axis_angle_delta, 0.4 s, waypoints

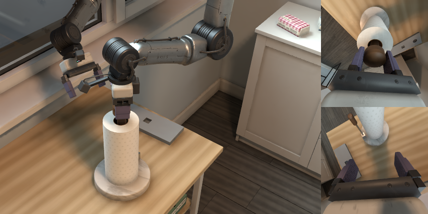R 347 -58 1021, 23 63 -74, 94 -34 0, 94. L 417 133 1080, 0 0 -100, -75 -67 0, 49. Base. Camera 1149 695 1843, -66 -40 -63, -54 84 5

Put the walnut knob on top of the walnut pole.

left position: 0.0 0.0 -0.9; gripper: 4.3
base: 0.0 0.0 0.0
